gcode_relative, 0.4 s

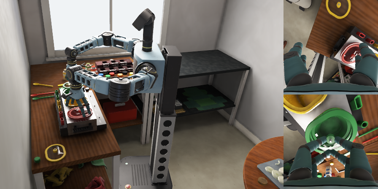R 542 -223 185, 0 0 -100, 97 -25 0, 15, tips 19 -16 130, 19 15 130, -19 5 126, -19 -5 126. L 449 251 252, 0 0 -100, 70 -71 0, 112, tips 19 76 126, 19 -75 126, -19 -75 126, -19 75 126. Base. Camera 258 1417 1013, -12 -86 -49, -99 10 6

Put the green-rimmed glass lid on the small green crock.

T1 G91 G1 X0.7 Y0.4 Z-1.2 A0.0 B0.0 C0.0 S0.3
T1 M100 (thumb) -0.9 -0.1 0.1
T1 M100 (index) 1.0 -0.1 -1.9
